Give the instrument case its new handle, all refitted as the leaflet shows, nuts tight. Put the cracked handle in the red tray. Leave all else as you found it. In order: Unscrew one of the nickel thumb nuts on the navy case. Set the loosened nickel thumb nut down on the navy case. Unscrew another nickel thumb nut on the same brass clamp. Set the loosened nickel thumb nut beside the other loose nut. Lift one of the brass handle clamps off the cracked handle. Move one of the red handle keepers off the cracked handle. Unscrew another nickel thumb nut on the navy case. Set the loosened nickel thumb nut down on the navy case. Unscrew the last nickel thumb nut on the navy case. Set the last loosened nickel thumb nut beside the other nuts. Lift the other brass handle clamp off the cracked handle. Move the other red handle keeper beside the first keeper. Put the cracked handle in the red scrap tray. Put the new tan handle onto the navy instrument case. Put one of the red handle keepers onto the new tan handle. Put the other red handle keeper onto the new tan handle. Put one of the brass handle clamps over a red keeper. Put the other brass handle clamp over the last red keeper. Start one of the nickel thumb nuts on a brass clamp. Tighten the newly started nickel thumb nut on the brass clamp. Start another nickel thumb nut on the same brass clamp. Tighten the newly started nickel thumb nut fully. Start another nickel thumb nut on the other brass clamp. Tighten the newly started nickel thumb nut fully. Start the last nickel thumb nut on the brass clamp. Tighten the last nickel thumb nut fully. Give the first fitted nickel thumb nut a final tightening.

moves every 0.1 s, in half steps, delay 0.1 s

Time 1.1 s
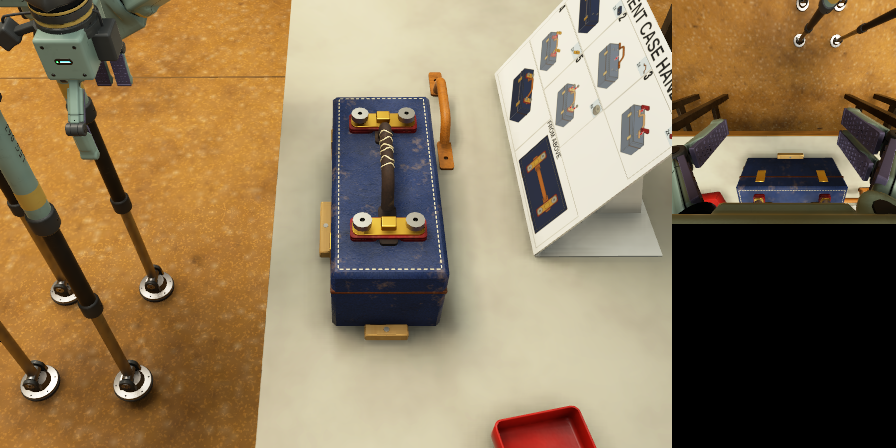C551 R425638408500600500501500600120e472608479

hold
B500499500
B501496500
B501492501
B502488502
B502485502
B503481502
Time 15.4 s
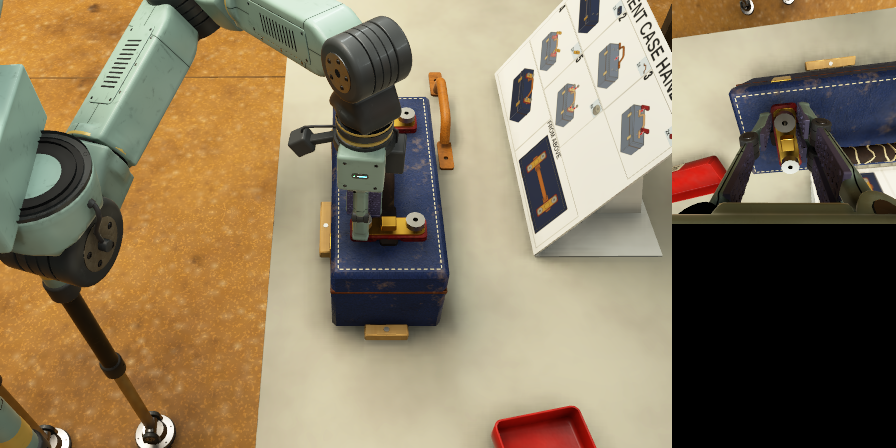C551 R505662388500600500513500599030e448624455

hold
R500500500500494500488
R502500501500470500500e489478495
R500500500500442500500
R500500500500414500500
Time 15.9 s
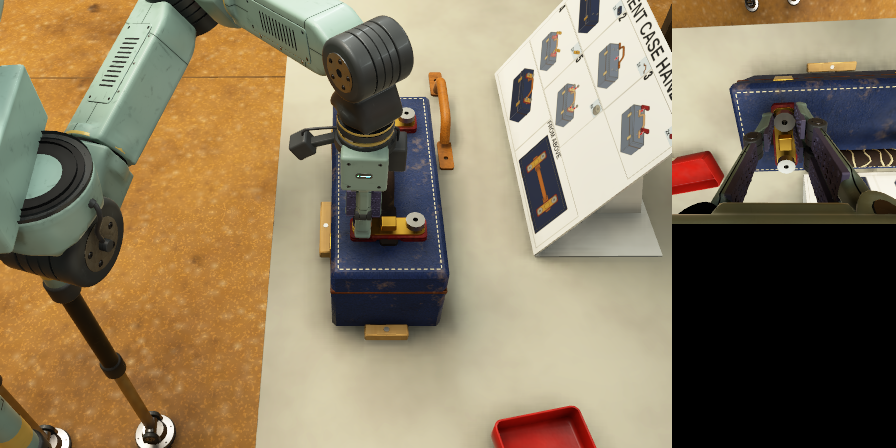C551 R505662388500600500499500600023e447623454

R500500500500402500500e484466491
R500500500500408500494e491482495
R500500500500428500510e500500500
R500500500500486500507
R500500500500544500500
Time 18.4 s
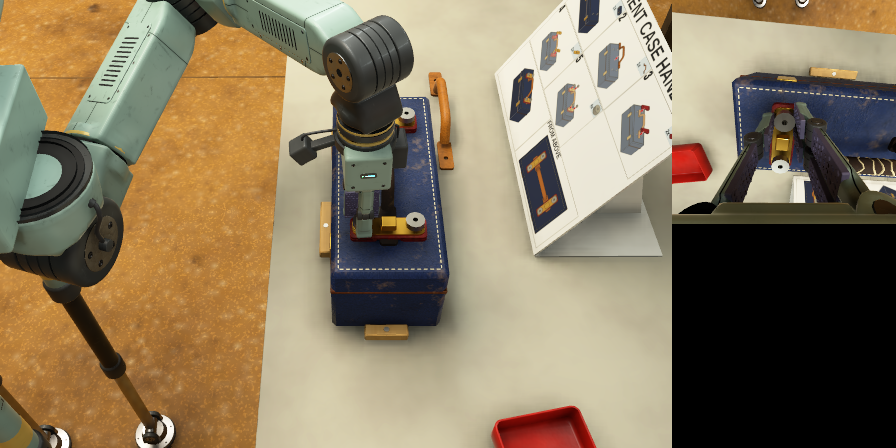C551 R505662388500600500484500599023e447623454

R500500500500406500494e481468492
R500500500500428500510e497492497
R500500500500486500507
R500500500500544500500
R500500500500582500500
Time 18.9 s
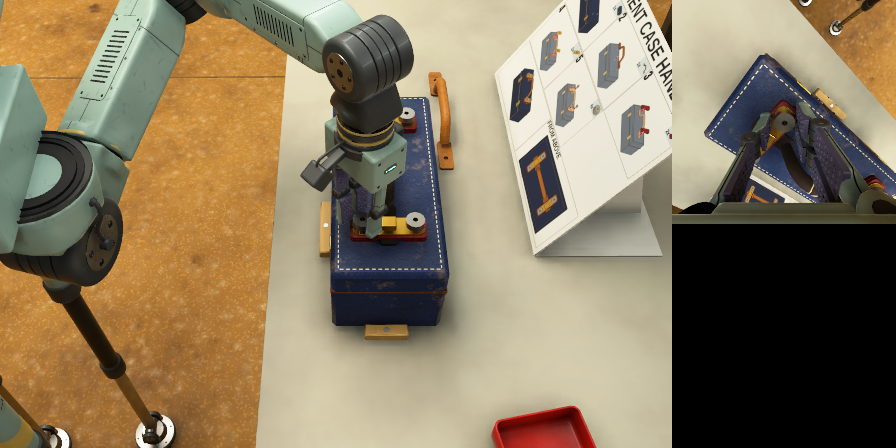C551 R505662388500600500439500579030e444618453

R500500500500598500500e525544507
R500502500500594500500e510514501
R500500500500572500488
R498500499500514500500e497490497
R500500500500458500500
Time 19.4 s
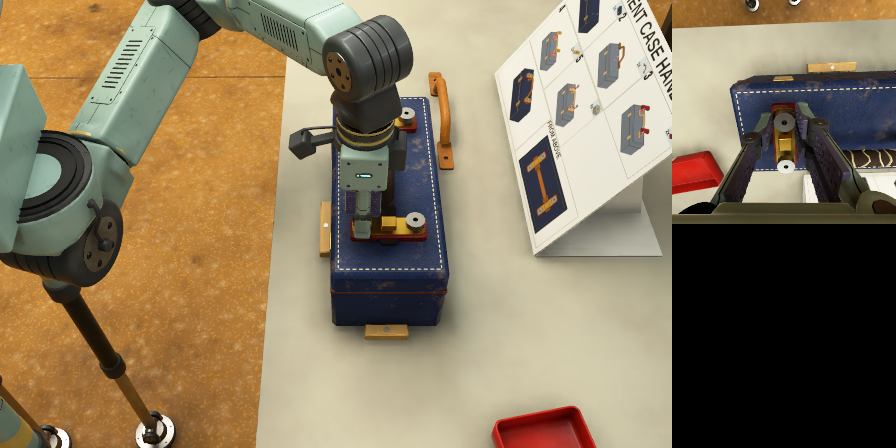C551 R505662388500600500507500600024e448625455

R500500500502416501500
R500500500502400501500
R500500500500406500494e487478494
R500500500500432500510
R500500500500488500507
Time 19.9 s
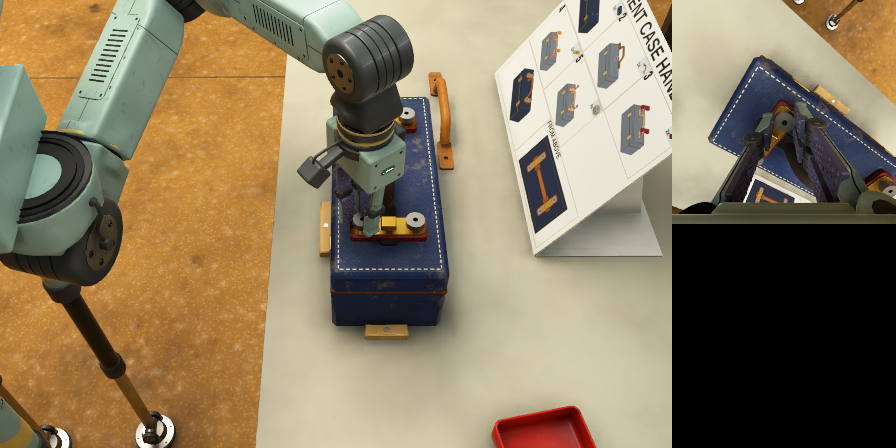C551 R505662388500600500437500578023e444617453

R500500500500544500500
R500502500500582500500
R500502500500598500500
R498500499500594500500e511520503
R500500500500572500488e500500500
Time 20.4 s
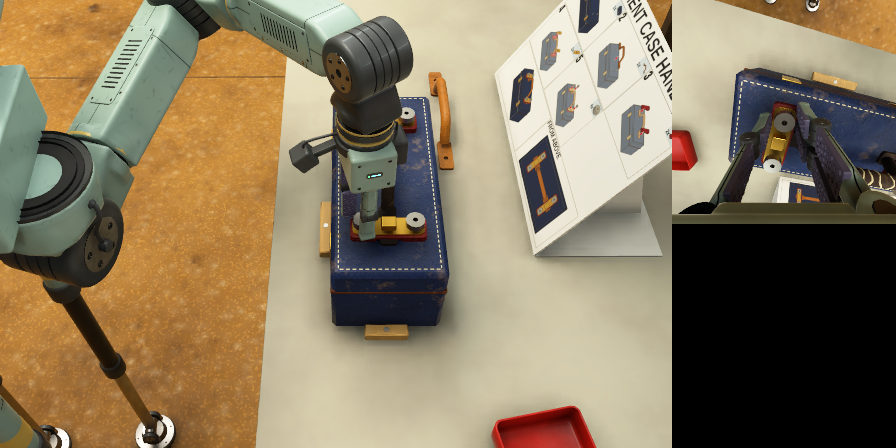C551 R505662388500600500487500599030e448624454

R500500500500512500500
R500500500500456500500
R500500500500418500500
R500500500500400500500
R500500500500404500494e488474492
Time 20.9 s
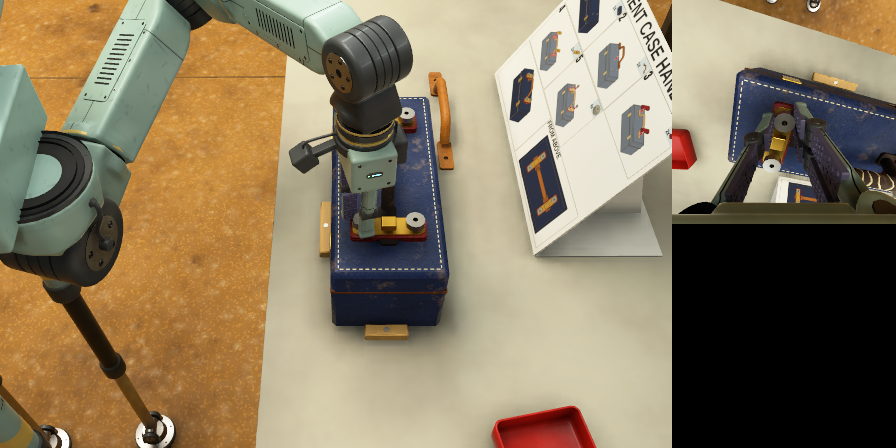C551 R505662388500600500466500594023e445620454

R500500500500430500510
R500500500500486500507
R500500500500542500500
R500500500500584500500
R500500500500602500500
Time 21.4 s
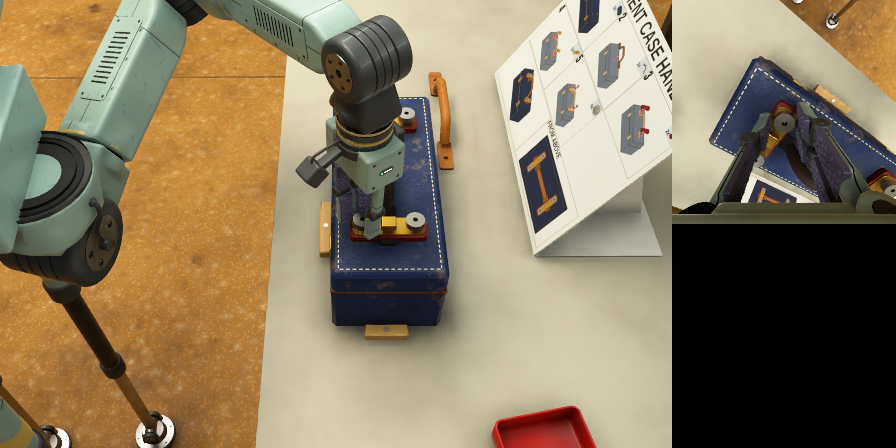C551 R505662388500600500450500587030e444618453

R501500498500596500500e514520502
R500500500502570501488
R500500500502514501500e495486496
R500500500500456500500
R500500500500416500500
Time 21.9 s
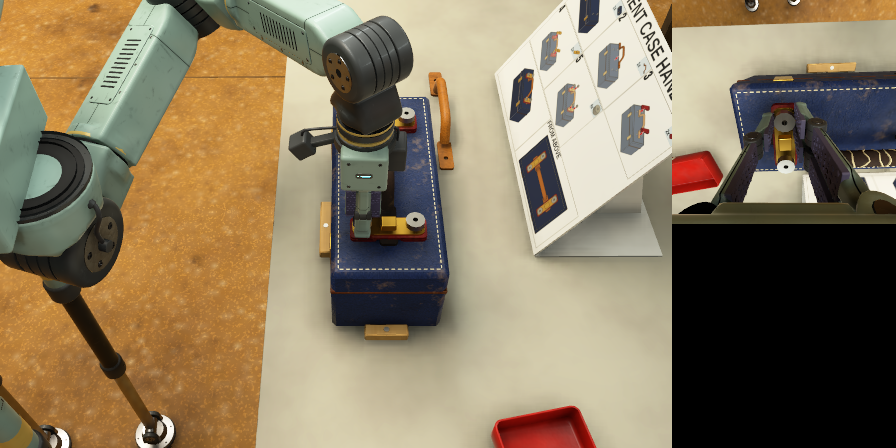C551 R505662388500600500499500600023e448624454

R500500500500400500500
R500500500500406500494e489478495
R500500500500428500510
R500500500500488500507
R500500500500544500500
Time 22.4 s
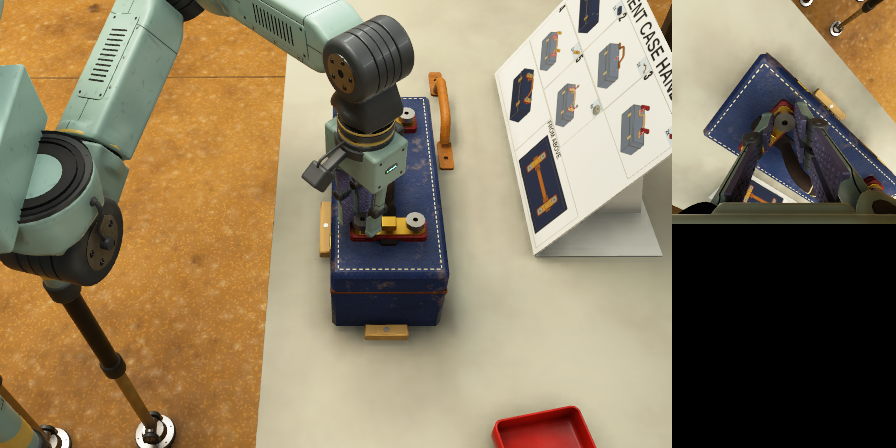C551 R505662389500600500433500574027e443616453

R500500500500582500500
R500500500500598500500
R499500498500594500500e518528503
R500500500500576500500e502502501
R500500500500542500500
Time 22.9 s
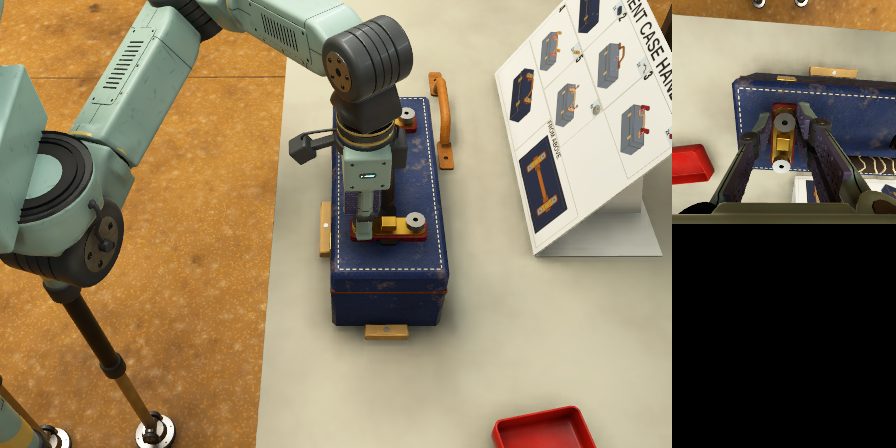C551 R505662388500600500501500600030e448625455

hold
R500502500500502500500
R500500500
R500500500500494500488
R500500500500470500500
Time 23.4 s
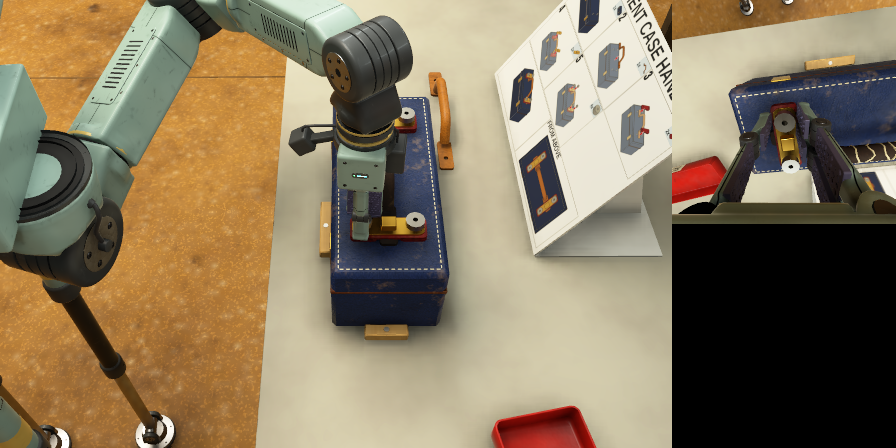C551 R505662388500600500513500599030e448625455

R500500500500442500500
R500498500500416500500e474452490
R500500500500402500500
R500500500500406500500e490478493
R500498500500428500510
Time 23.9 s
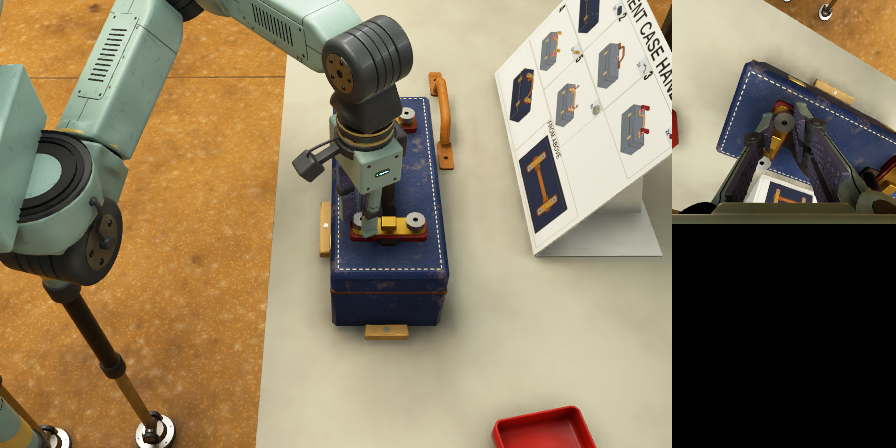C551 R505662389500600500449500586022e443616453

R501496498499478502507
R501494498500530500500
R500494500500570500500
R499492502500594500500
R500494500500604500500e522532504
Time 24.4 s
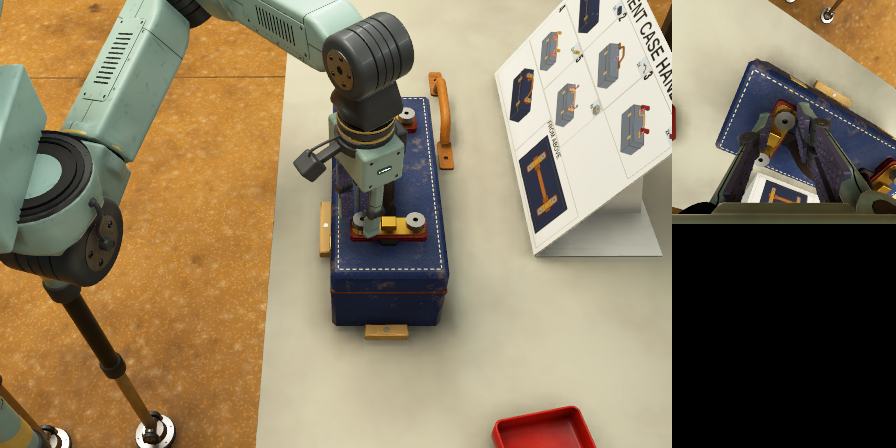C551 R505661388500600500460500592030e445619453

R500498500500604500500e512518502
R498500499500604500500e512520502
R498502499500602500500e506510500
R500502500502584501500
R500500500500560500488
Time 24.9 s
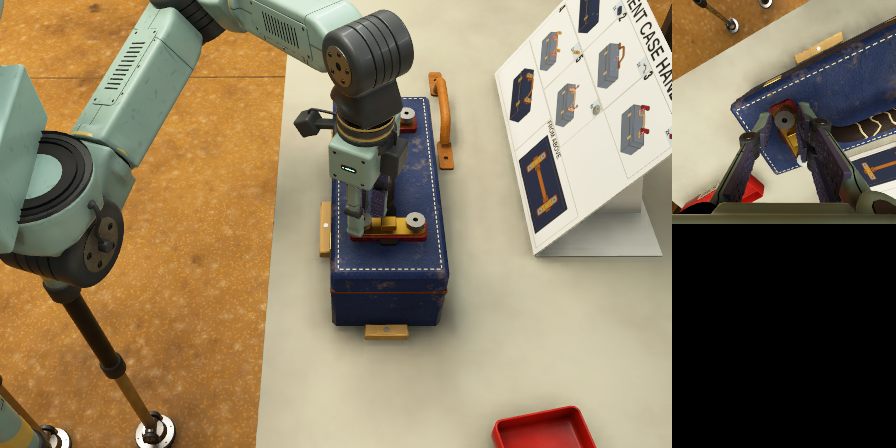C551 R505661388500600500551500586030e449626455

R500500500500534500500e506512502
hold
hold
R500500500500500500500
R500500500500500500494
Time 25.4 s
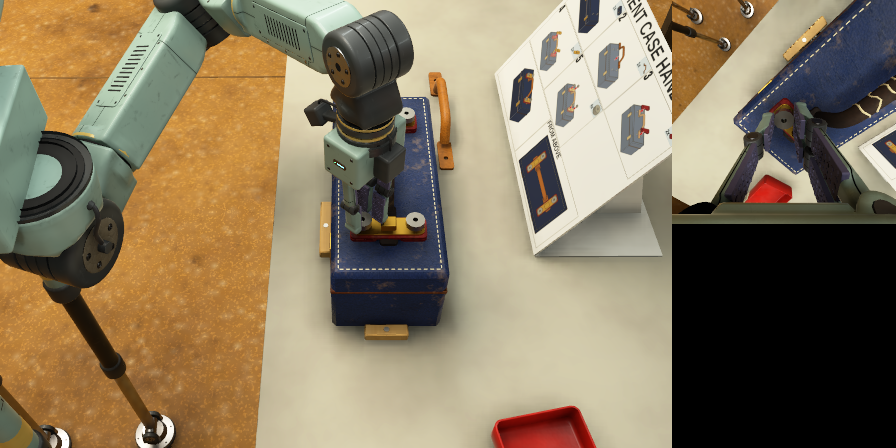C551 R505661388500600500568500574023e450628455

hold
hold
R500500500500466500500
R500500500500430500500
R501500498500406500500e473452494
R501500498500396500500
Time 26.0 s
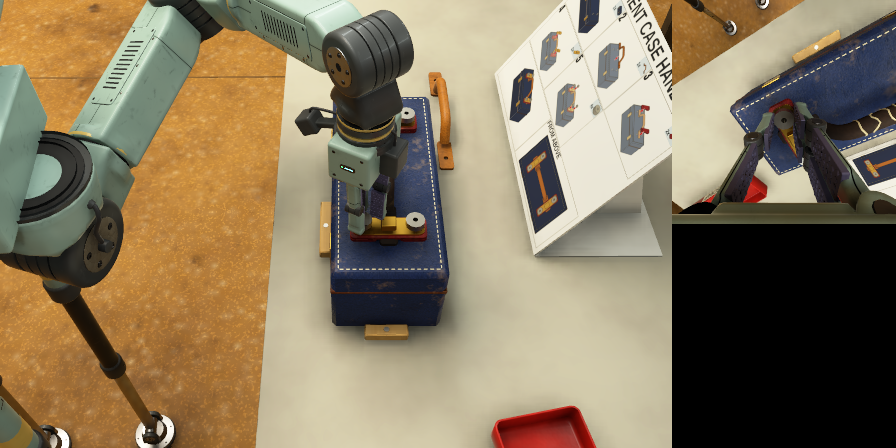C551 R505661389500600500540500591023e449625454

R501500498500390500500
R501500498500388500500e483470493
R501500498500388500500e497492497
R501500498500388500500e500498500
R501500498500390500500e500500500
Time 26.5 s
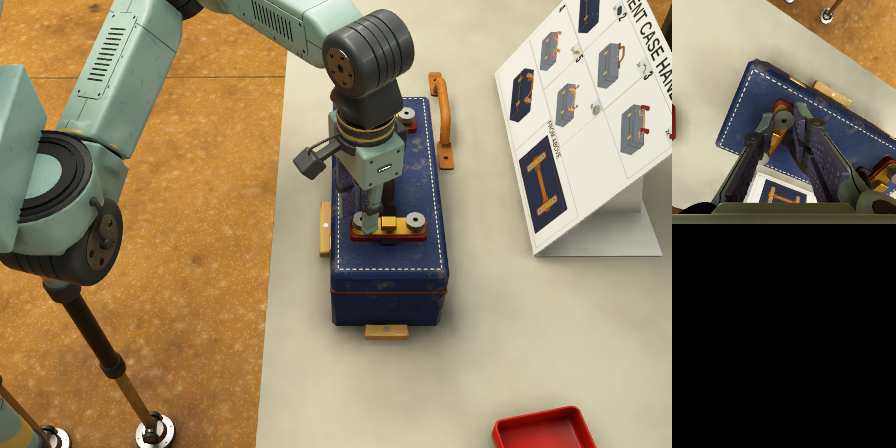C551 R505661389500600500444500583023e443615452

R502500499500388500500e506508502
R502498499500388500500e500500500
R502498499500390500500e498496499
R502498499501390498500e501506502
R502498501501390498500e498500501
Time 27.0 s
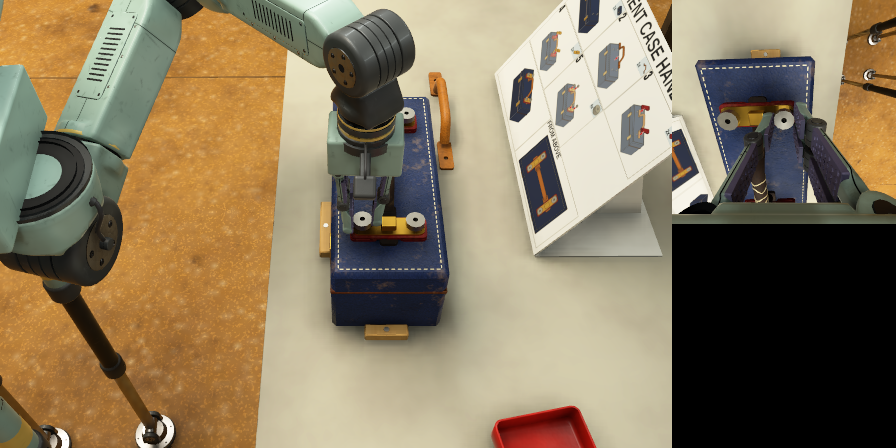C551 R505661389499600500400499494023e443615452

R502498501499388498500e496496501
R502498501499388498500e501504502
R502498501500388500500e505510504
R502498501500390500500e499498498
R502498501501388498500e498498499
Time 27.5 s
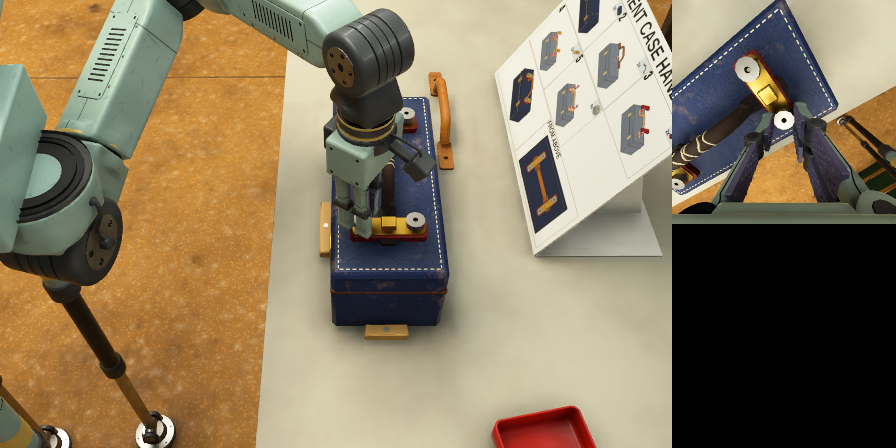C551 R505661389499600500453500412023e443616453

R502498501501388498500e501504502
R502498501500390500500e496494499
R500498500500388500500e496496499
R500498500501386498500e502504501
R500498500502388501500e502502501
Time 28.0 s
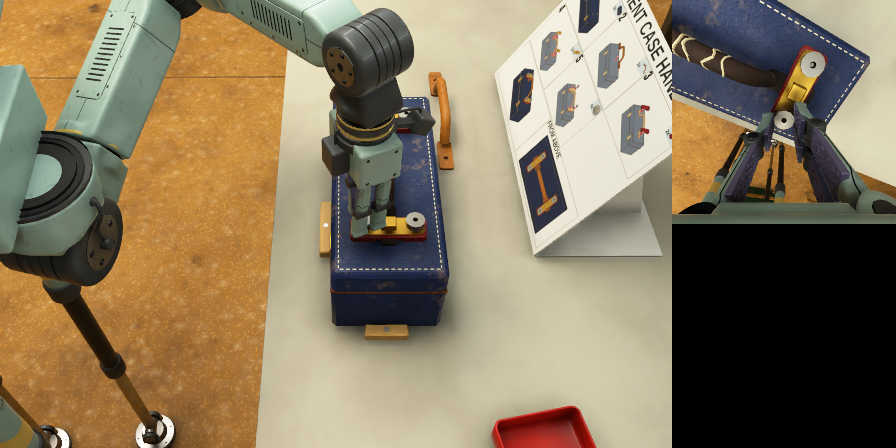C551 R505660389500600500551500414023e443615452

R500498500500388500500e501498498
R500498500500388500500e500498500
R500498500500390500500e495488496
R500498500500392500500e493486494
R500498500500402500500e493488494
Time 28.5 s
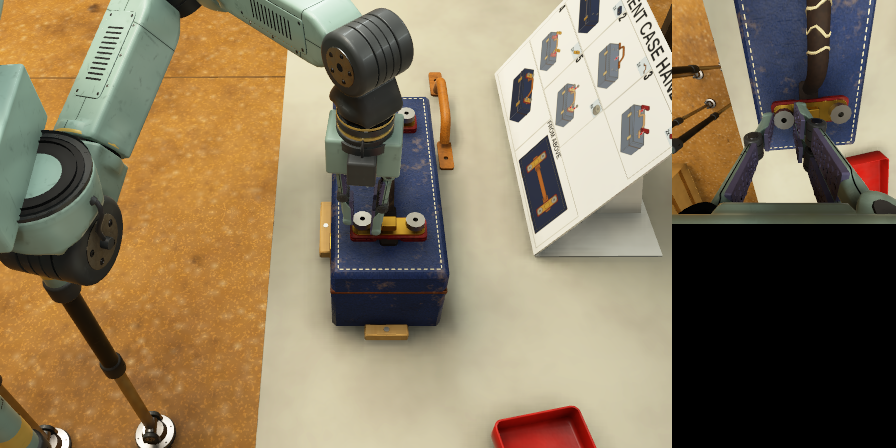C551 R505660388500600500600500499023e442614452

R500498500500418500510
R500498500500448500507
hold
hold
R500500500500506500500
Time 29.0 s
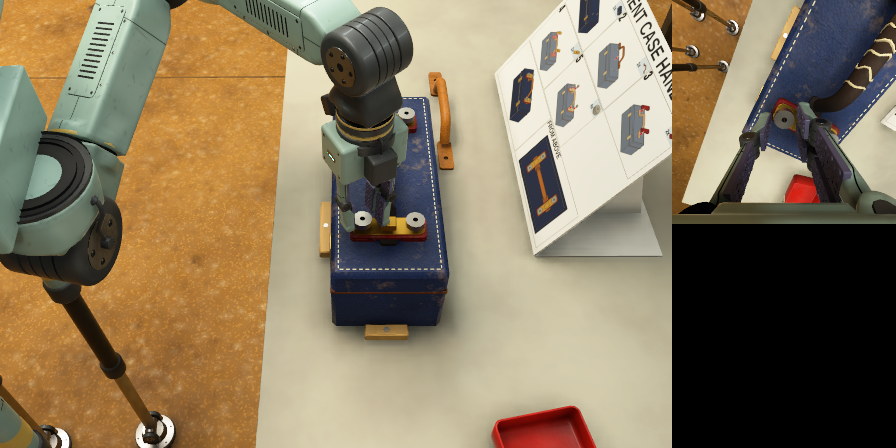C551 R505660388500600500588500547030e440610451

R498500499500534500500e514522508
R500500500500566500500
R500502500500592500500
R500502500502604501500e536558513
R500500500502610501500e530552511
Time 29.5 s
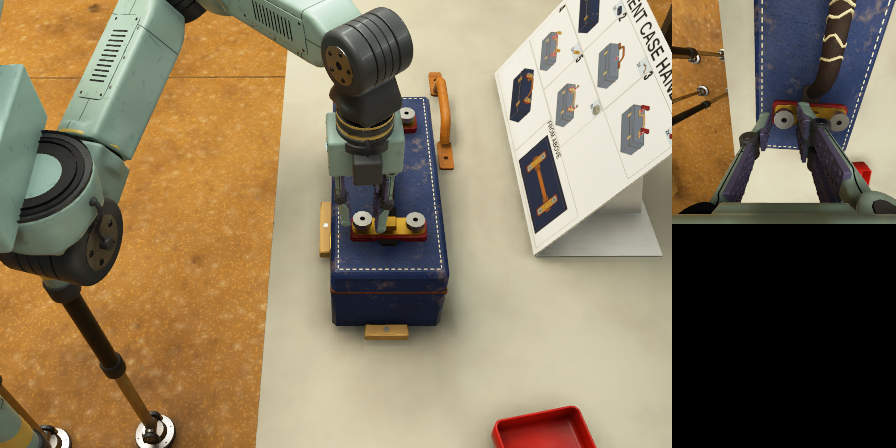C551 R505660388500600500600500496030e444617453

R501502502500612500500e515528505
R499500502500612500500e502504501
R500500500500608500500e504504499
R500500500500612500500e500500500
R502502501500612500500e496494499
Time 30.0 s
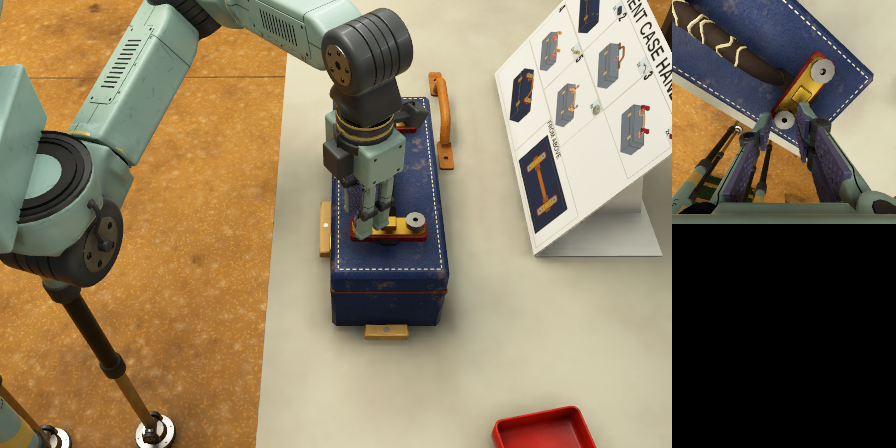C551 R505660389500600500549500413030e448624454

R500500500500610500500e500500500
R500500500500610500500e500500500
R502500501500610500500e504504501
R500500500500610500500e502502501
R501500498500612500500e496494499
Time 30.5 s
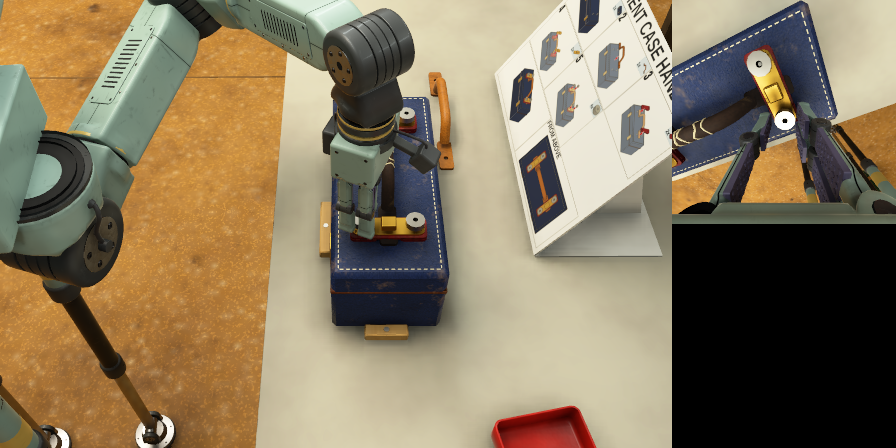C551 R505660389500600500451500413030e448624454

R500500500500614500500e498498499
R500498500500612500500e502502501
R501500498500612500500e502502501
R501500498500612500500e500500500
R500500500500612500500e498498499
